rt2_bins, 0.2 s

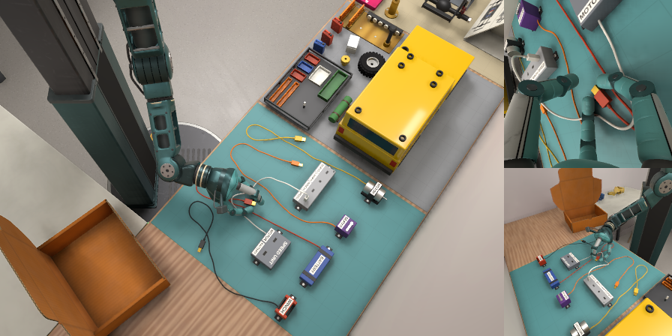R 326 -304 825, 72 -20 -67, -64 19 -75, 29, tips 0 -23 153, 19 11 152, -20 12 152. Base. Camera 318 -731 2056, 0 39 -92, 100 -1 0

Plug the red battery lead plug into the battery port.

0 120 131 128 128 128 128 203 128 128 128 128 128 128 128 128 128 128 128 128
